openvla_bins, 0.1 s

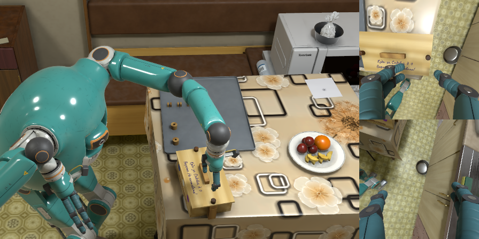R -282 260 1383, 34 77 55, 37 43 -82, 126, tips 0 -75 146, 12 74 147, -12 74 147. L 107 199 1656, -5 66 75, 21 74 -64, 59, tips 0 39 146, 12 -37 147, -12 -37 147. Base. Camera 2241, 3 -72 -70

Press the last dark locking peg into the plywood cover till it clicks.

128 128 128 128 128 128 255 128 128 128 128 128 128 128 128 128 124 120 128 128 128 128 141 128 128 128 128 128 128 128 128 128 128 128 128
